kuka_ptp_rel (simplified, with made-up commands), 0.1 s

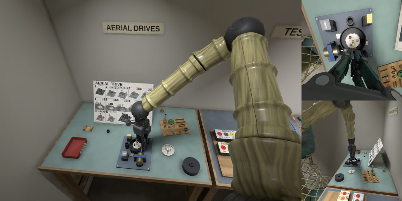R joints 118 41 33 122 -90 -48 -143, 595 -232 928, 0 -1 -100, 54 -84 0, 7. Torso joints 773. Base. Head -28 39. Camera 126 -39 1633, 69 -36 -63, -46 -89 0

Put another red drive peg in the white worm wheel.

PTP_REL {A1 -0.59, A2 -0.13, A3 0.07, A4 -0.03, A5 -0.98, A6 0.23, A7 0.22}
GRIP(0.0)
SET_torso({t1 1.3})
